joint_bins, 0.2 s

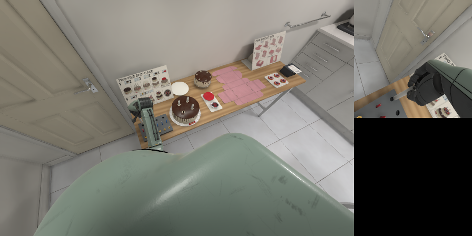R joints 26 13 97 19 -77 -35, 615 -174 964, 1 -6 -100, 99 17 0, 7, tips 20 44 149, 31 72 149, 8 69 150, -14 50 73. Torso joints 788. Base. Head -44 60. Camera 79 -46 1751, 36 -35 -87, -69 -72 0

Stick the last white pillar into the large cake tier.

141 132 142 131 109 132 0 128 128 128 128 128 128 128 128 128 128 128 128 128 128 128 128 128 128
